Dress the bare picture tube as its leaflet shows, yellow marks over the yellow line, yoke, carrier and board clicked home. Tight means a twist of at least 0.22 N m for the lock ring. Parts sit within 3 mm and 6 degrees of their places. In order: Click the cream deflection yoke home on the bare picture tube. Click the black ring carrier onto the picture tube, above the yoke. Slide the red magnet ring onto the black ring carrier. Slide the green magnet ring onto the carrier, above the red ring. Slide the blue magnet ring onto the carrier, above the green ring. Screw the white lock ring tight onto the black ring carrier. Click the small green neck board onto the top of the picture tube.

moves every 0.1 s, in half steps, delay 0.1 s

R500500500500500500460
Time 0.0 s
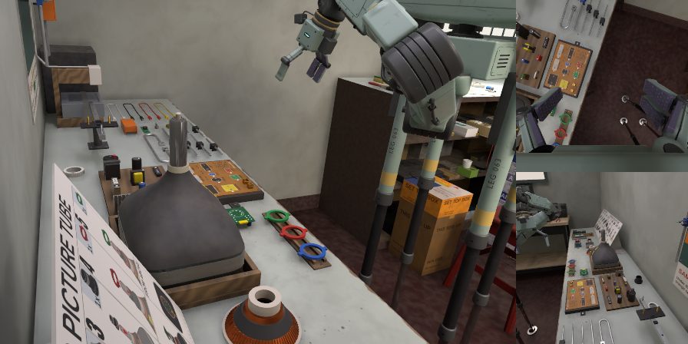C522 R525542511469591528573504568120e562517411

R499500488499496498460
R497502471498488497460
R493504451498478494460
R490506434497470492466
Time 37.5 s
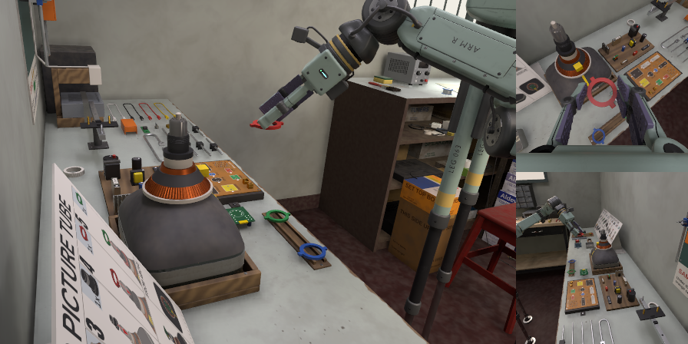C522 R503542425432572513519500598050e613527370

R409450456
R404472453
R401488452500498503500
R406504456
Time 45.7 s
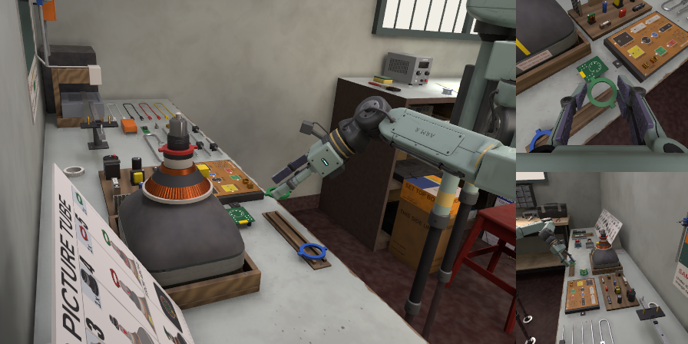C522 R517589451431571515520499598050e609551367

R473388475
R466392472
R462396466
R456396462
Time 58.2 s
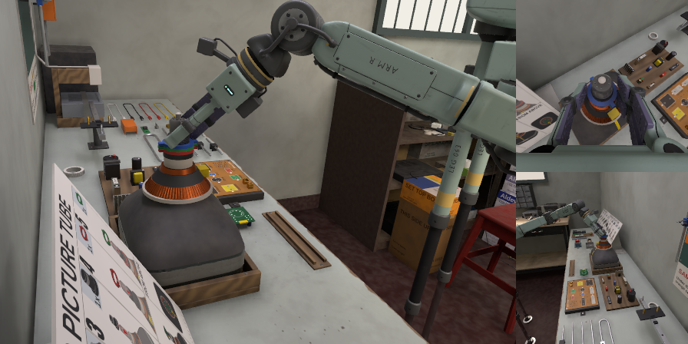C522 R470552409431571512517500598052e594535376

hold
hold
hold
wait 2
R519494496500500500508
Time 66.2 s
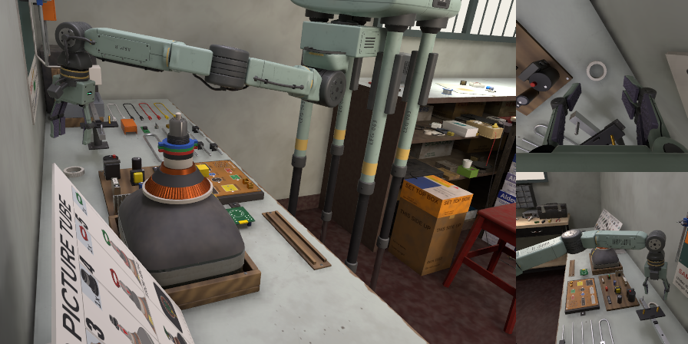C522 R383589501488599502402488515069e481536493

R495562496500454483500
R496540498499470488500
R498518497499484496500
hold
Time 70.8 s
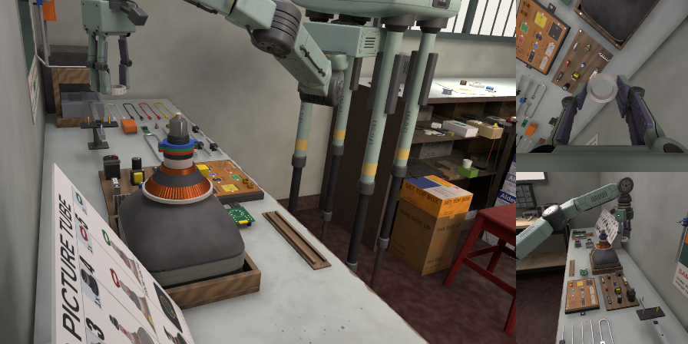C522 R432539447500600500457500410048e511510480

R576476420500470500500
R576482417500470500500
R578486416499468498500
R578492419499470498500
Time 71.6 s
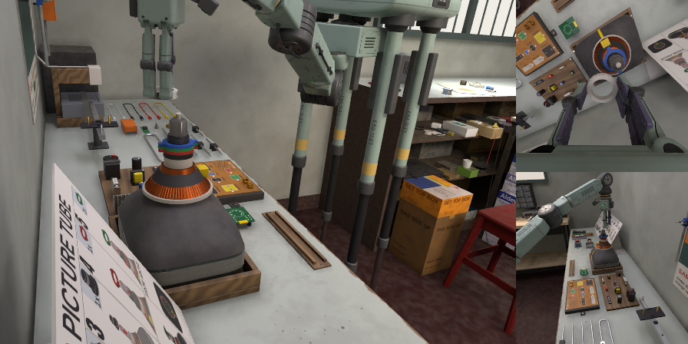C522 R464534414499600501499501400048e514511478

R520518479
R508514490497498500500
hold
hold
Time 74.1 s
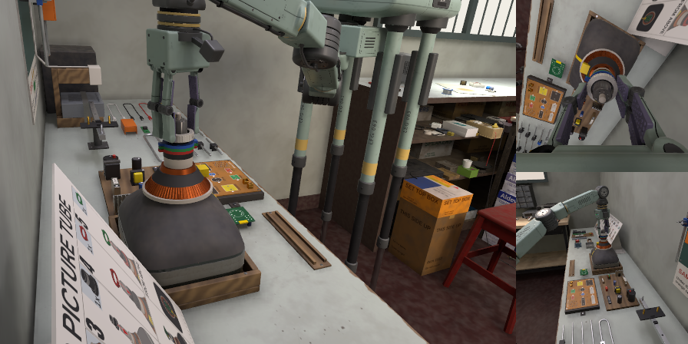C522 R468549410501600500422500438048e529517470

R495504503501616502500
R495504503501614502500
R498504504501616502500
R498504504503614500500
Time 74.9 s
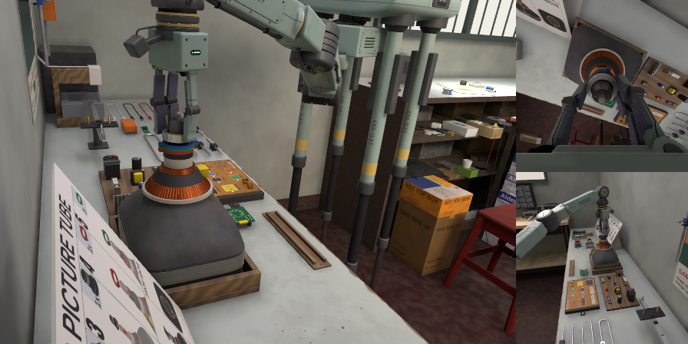C522 R468549410501600500441501581048e528518469

R498504504503614500500
R500504503503614500500
R500504503503616500500
R500504503503614500500
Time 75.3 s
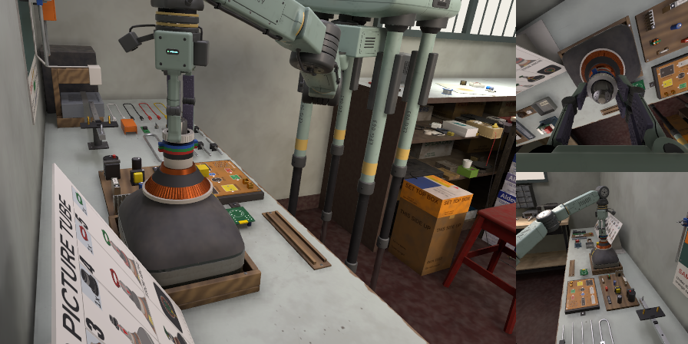C522 R468549410500600499519501598048e529519469

R500504503503612500500
R500504503503616500500
R500504503502616499500
R500504500502614499500
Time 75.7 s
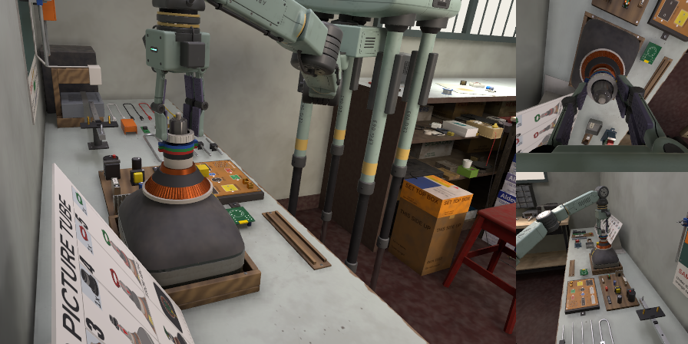C522 R468549410500600499583501555048e529519469

R500504500502614499500
R500504500502614499500
R498504501502614499500
R498504501502596499500
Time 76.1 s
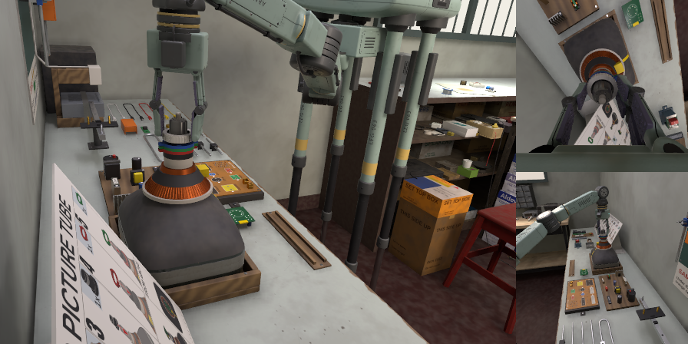C522 R468549410500600500598500478048e529520469

R498504501500574500510
R497504500500542500500
R497502500500508500500
R500500500502470499500
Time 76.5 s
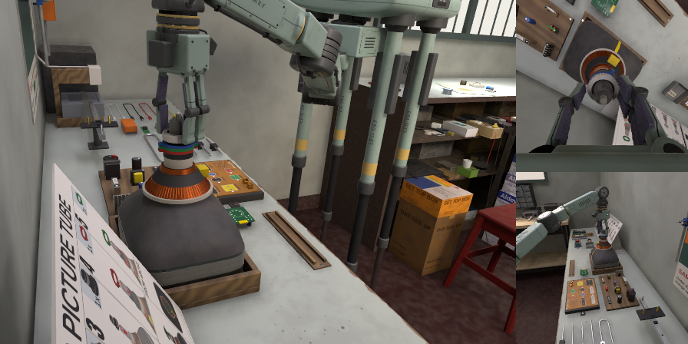C522 R467550410500600500586500449058e529520468

R502500499500444500500
R500500500500416500500
R500498500500398500500
R500498500500390500500
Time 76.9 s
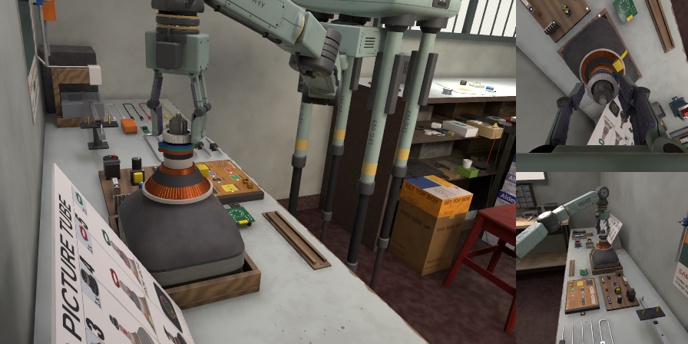C522 R468550410500600500600500501058e528520469

R500500500500390500500
R500500500500386500500
R500498500500386500500
R500498500500388500500
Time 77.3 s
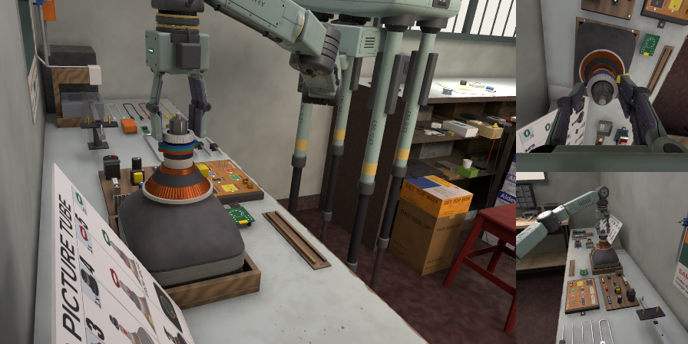C522 R468549410500600500569500572058e528519469

R500500500500386500500
R500500500500384500500
R500498500500386500500
R500498500499386498500
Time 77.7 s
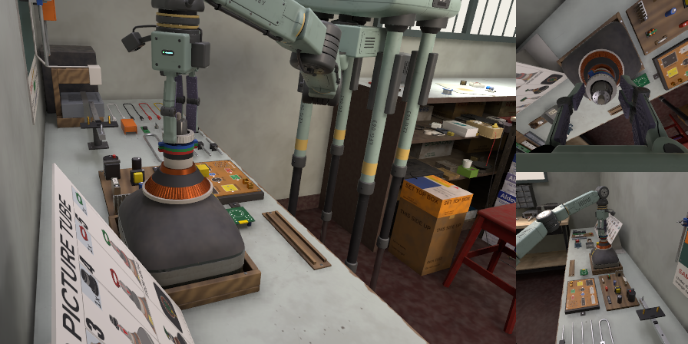C522 R468549410500600500495500600058e529519469

R500500500500388500500
R500500500500388500500
R502500499500388500500
R500500500500386500500
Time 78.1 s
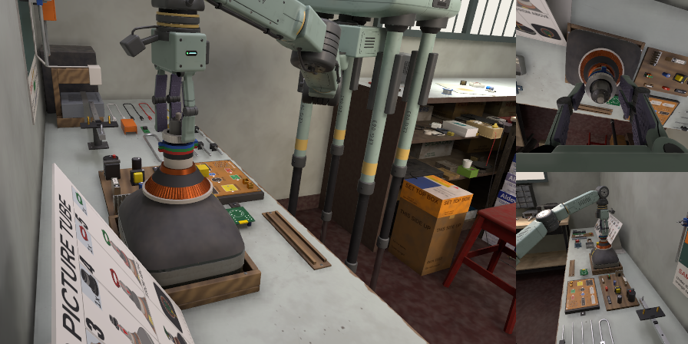C522 R468549410500600500425500566058e529518469

R500500500500384500500e499504498
R500498500500386500500
R500500500500388500500
R500500500500386500500
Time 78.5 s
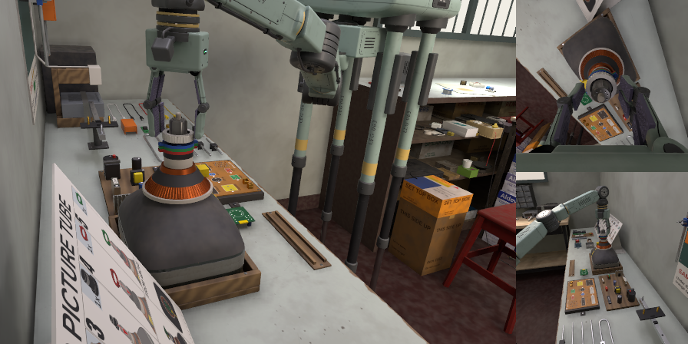C522 R468549410500600500400500491058e529518469

R500500500500390500500
R500498500500404500500
R500498500500424500500
R500500500500458500500
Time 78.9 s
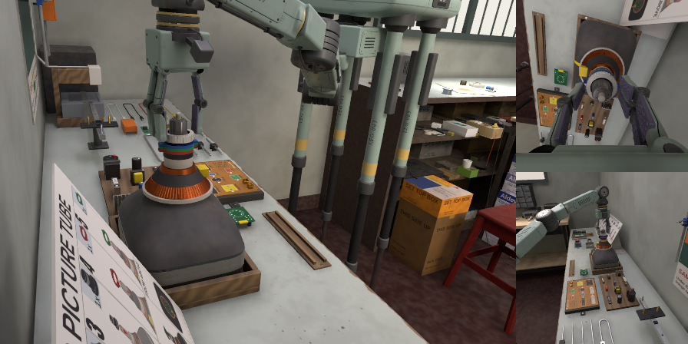C522 R468549410500600500428500430058e529517470

hold
hold
hold
R500500500500528500485
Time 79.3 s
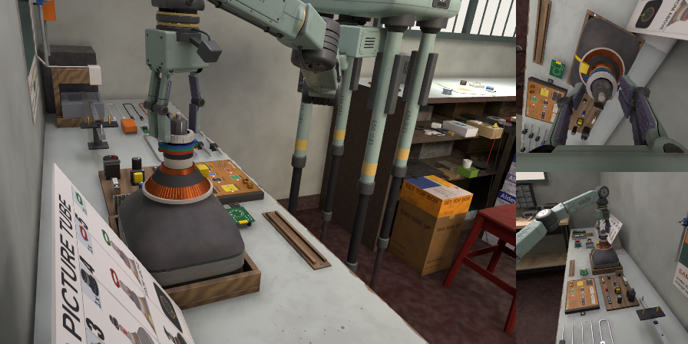C522 R468549410500600500433500426058e529517470

R500500500500558500500
R500500500500586500500
R500500500500604500500
R500500500500610500500
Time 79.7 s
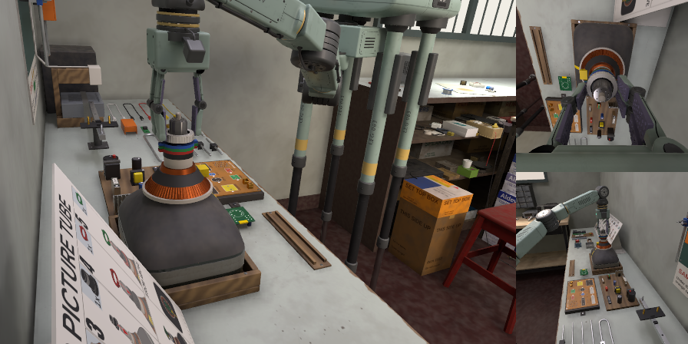C522 R468549410500600500404500471049e529518470

R498500501500614500500
R497500500500616500493
R497500500501614502500
R497500500501612502500
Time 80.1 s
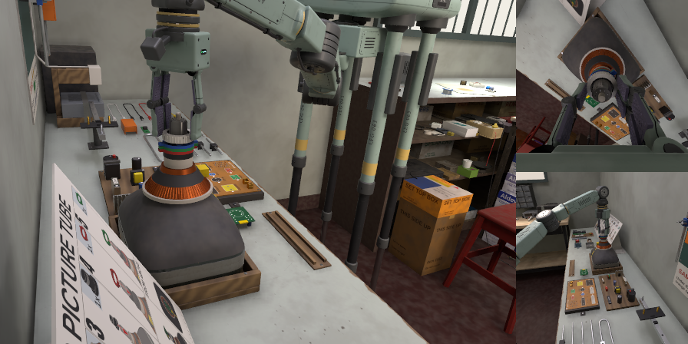C522 R468549410501600500413501549049e528519469

R497500500501616502500
R496500501501616502500
R496500501501614502500
R496500501501614502500
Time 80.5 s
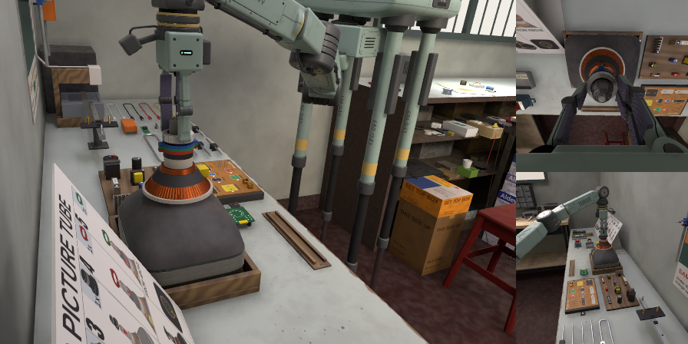C522 R468549410501600500475500597049e528519469

R497500502501616502500
R497500502501614502500
R495500503503614500500
R495500503503616500500
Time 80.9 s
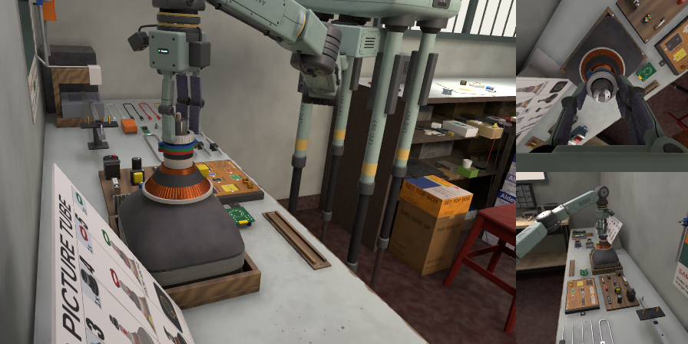C522 R468549410501600499554500584049e529520469

R495500503503614500500
R496500505503616500500
R496500505503616500500
R498500504503616500500
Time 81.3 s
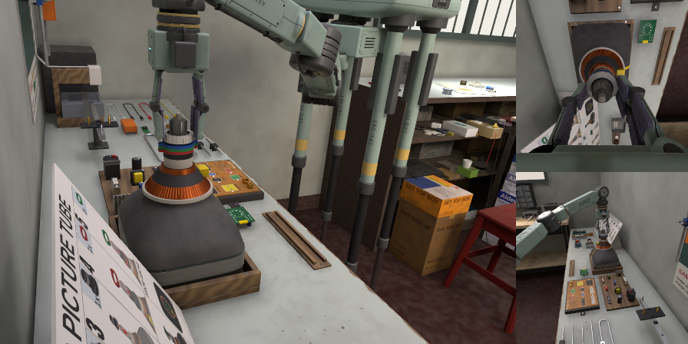C522 R468549409500600499598500519049e529520469

R498500504502612499500
R498500504502596499500
R499500506502574499510
R499500506502540499500
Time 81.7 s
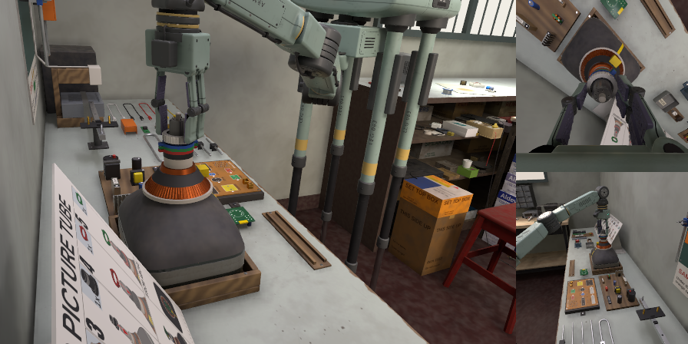C522 R468549410500600500588500452050e528520469

R500498503500506500500
R500500500500470500500
R500500500500442500500
R500500500500416500500
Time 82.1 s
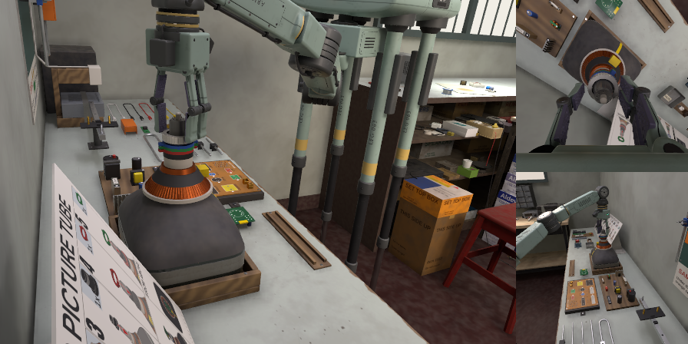C522 R468549410500600500594500466059e528520469

R500500500500400500500
R500500500500390500500
R500500500500388500500
R500500500500386500500
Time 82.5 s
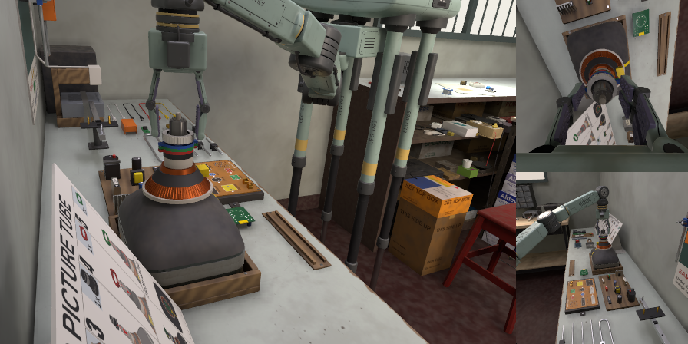C522 R468549410500600500592500539059e528520469

R500500500500386500500
R500500500500388500500
R500500500500386500500
R500500500500388500500
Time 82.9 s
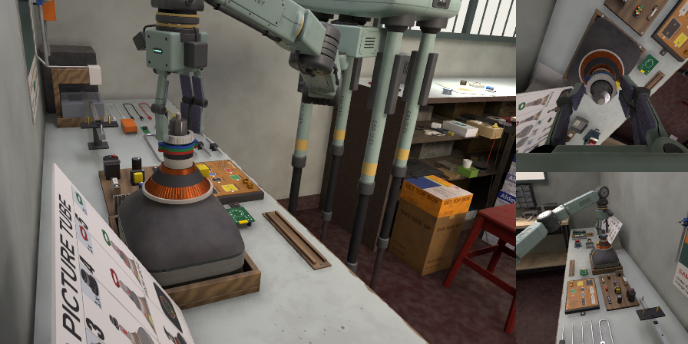C522 R468549410500600500535500594059e528519469

R500500500500388500500
R500500500500388500500
R502500499500388500500
R502500499500386500500
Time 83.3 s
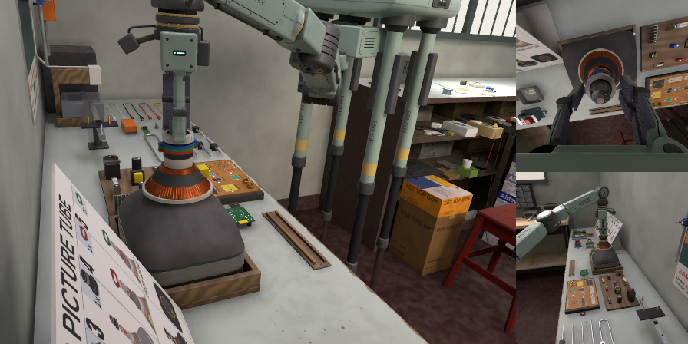C522 R468549410500600500457500590059e528519469

R500500500500386500500
R498500501500384500500
R500500500500386500500
R500500500499388498500
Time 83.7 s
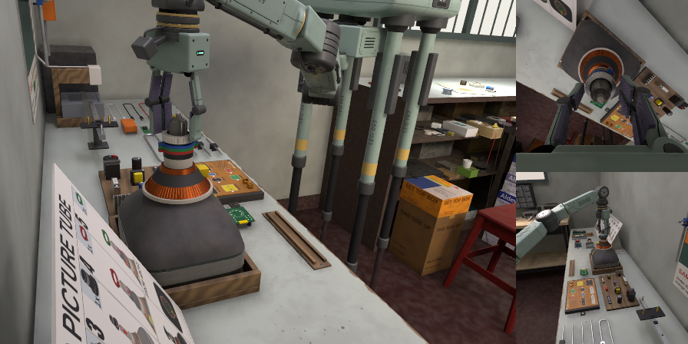C522 R468549410500600500405500532059e529518469

R500500500499386498500
R498500501500388500500
R500500500500392500500
R502500499500406500500
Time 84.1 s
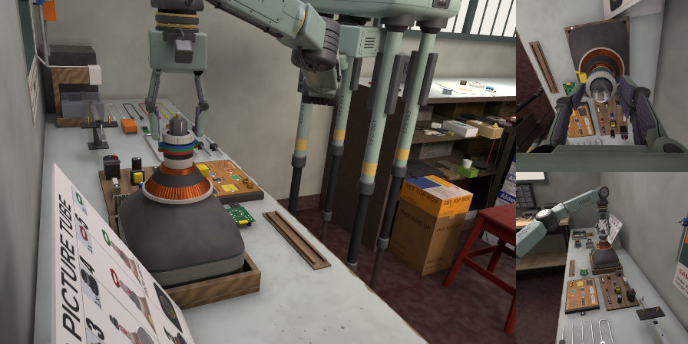C522 R468549410500600500411500454059e529517470

R500500500500424500500
R500500500500458500500
R500500500500484500500
hold
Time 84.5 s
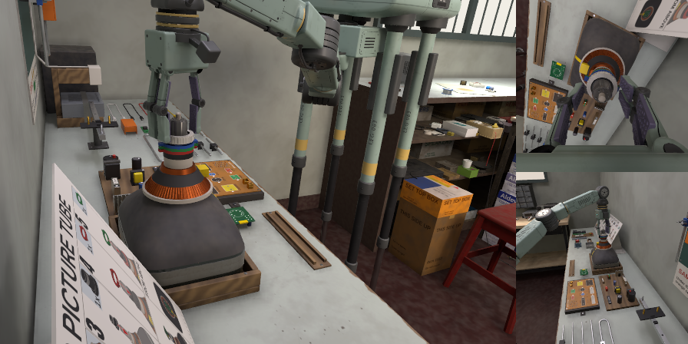C522 R468549410500600500433500426059e529517470

hold
R500500500500528500484
R500500500500558500500
R500500500500586500500
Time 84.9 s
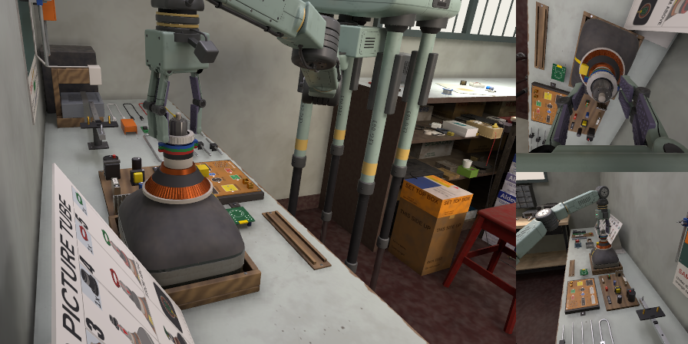C522 R468549410500600500420500440055e529517470

R500500500500604500500
R500500500500612500500
R500500500500612500500
R499500498501614502500
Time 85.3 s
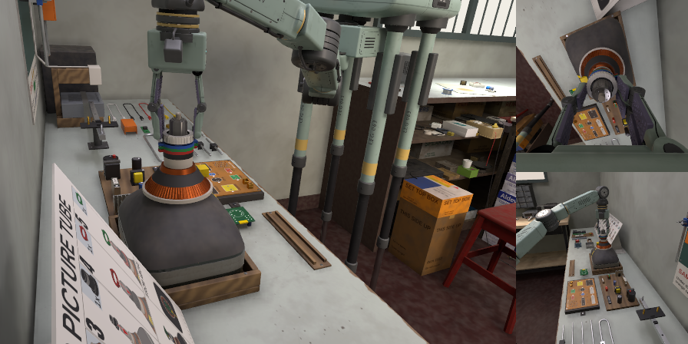C522 R468549410501600500401501511049e529518469

R497500500501616502500
R497500500500616500500
R497500500500616500500
R497500500501614502500
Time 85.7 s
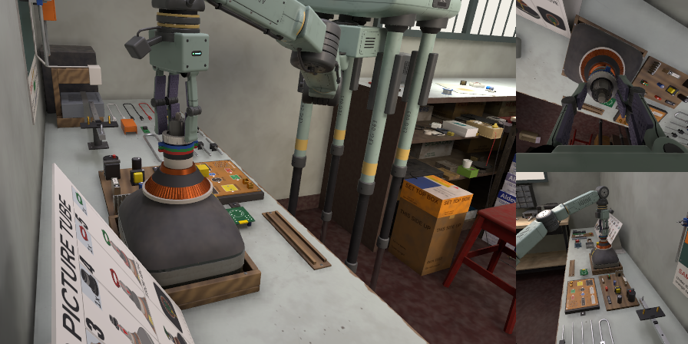C522 R468549410501600500440500580048e528518469

R496500501501616502500
R496500501501614502500
R496500501501616502500
R497500502501616502500
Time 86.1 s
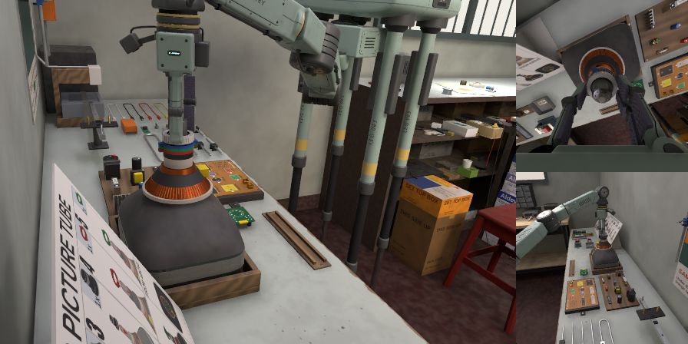C522 R468549410501600500507500600048e528519469

R495500503501616502500
R495500503501616502500
R495500503501612502500
R496500505501614502500
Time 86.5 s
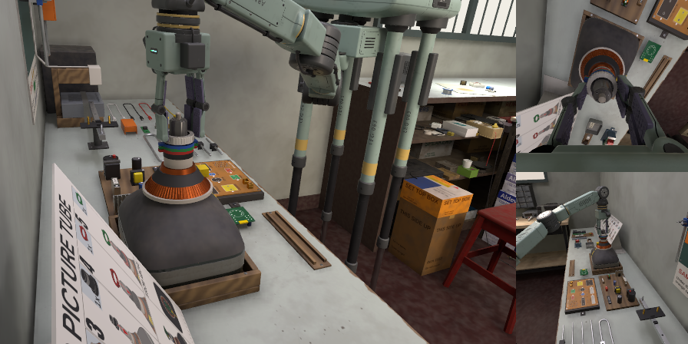C522 R468549409501600500584500555048e528520469

R496500505501614502500
R496500505503616500500
R496500505503612500500
R499500506503598500500
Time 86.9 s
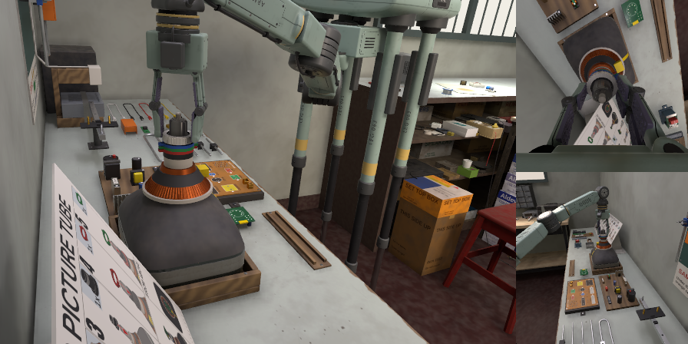C522 R468550409500600500598500478048e528520469

R499500506500576500510
R499500506501540502500
R500500503501506502500
R500500500502470499500
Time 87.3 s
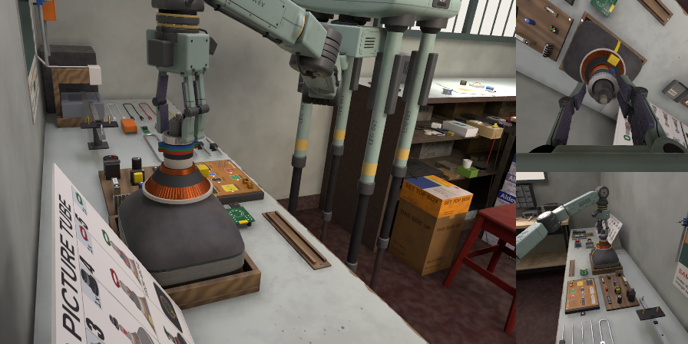C522 R468549410500600500585500448059e529520469

R500500500502444499500
R500500500500418500500
R500500500500400500500
R500500500500390500500
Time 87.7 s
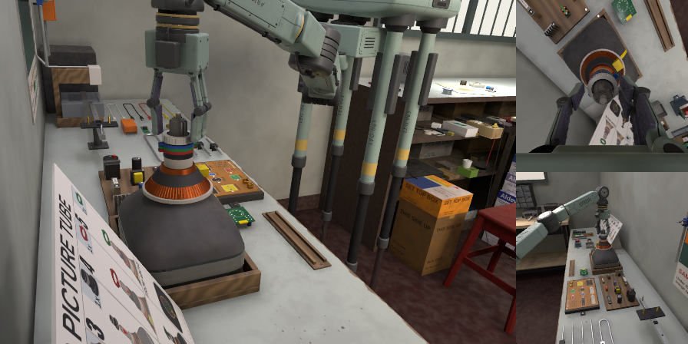C522 R468550410500600500600500498059e528520469

R498500501500388500500
R500500500500390500500
R502500499500390500500
R502500499500390500500
